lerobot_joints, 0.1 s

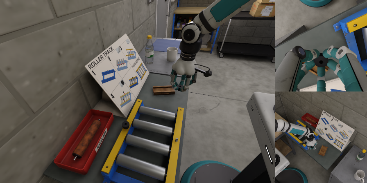R joints 20 5 130 0 42 -30, 432 -139 114, 5 -2 -100, 98 18 4, 24, tips 0 -19 146, 19 -6 146, 12 17 146, -12 17 147, -19 -6 146. Torso joints 730. Base. Camera 425 426 527, 29 -72 -63, -94 -34 -5
{"j1.pos": 20.4, "j2.pos": 5.3, "j3.pos": 130.0, "j4.pos": -0.4, "j5.pos": 41.8, "j6.pos": -30.2, "grip.pos": 15, "thumb_x.pos": 0.0, "thumb_y.pos": -18.9, "thumb_z.pos": 146.4, "index_x.pos": 18.6, "index_y.pos": -6.1, "index_z.pos": 146.1, "middle_x.pos": 11.7, "middle_y.pos": 16.7, "middle_z.pos": 146.1, "ring_x.pos": -11.7, "ring_y.pos": 16.7, "ring_z.pos": 146.6, "little_x.pos": -19.0, "little_y.pos": -6.4, "little_z.pos": 146.0, "t1.pos": 730.1, "forward.pos": 0.0, "left.pos": 0.0, "turn_left.pos": 0.0}

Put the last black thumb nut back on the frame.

{"j1.pos": 16.8, "j2.pos": 1.8, "j3.pos": 133.1, "j4.pos": -0.1, "j5.pos": 37.5, "j6.pos": -43.5, "grip.pos": 6, "thumb_x.pos": 0.0, "thumb_y.pos": -6.3, "thumb_z.pos": 139.5, "index_x.pos": 1.0, "index_y.pos": -0.4, "index_z.pos": 136.1, "middle_x.pos": 1.7, "middle_y.pos": 1.7, "middle_z.pos": 136.2, "ring_x.pos": -1.2, "ring_y.pos": 1.2, "ring_z.pos": 136.4, "little_x.pos": -2.3, "little_y.pos": -0.5, "little_z.pos": 136.9, "t1.pos": 730.0, "forward.pos": 0.0, "left.pos": 0.1, "turn_left.pos": 0.0}
